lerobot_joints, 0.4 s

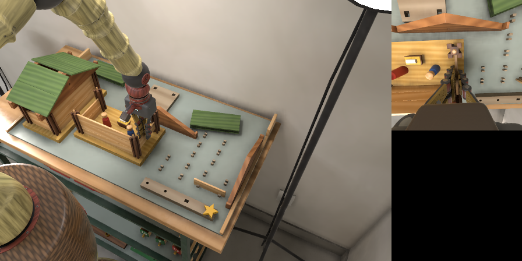R joints -8 22 43 92 0 23 -8, 529 71 86, -1 0 -100, 28 -96 0, 5. Torso joints 378. Base. Camera 95 -572 1025, 47 43 -77, 68 -73 0
{"j1.pos": -8.1, "j2.pos": 22.3, "j3.pos": 42.8, "j4.pos": 92.4, "j5.pos": -0.2, "j6.pos": 22.9, "j7.pos": -7.9, "grip.pos": 4, "t1.pos": 377.8, "forward.pos": 0.0, "left.pos": 0.0, "turn_left.pos": 0.0}

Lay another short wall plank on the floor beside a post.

{"j1.pos": -8.0, "j2.pos": 24.6, "j3.pos": 43.8, "j4.pos": 91.1, "j5.pos": -0.2, "j6.pos": 20.4, "j7.pos": -7.9, "grip.pos": 0, "t1.pos": 377.9, "forward.pos": 0.0, "left.pos": 0.0, "turn_left.pos": 0.0}
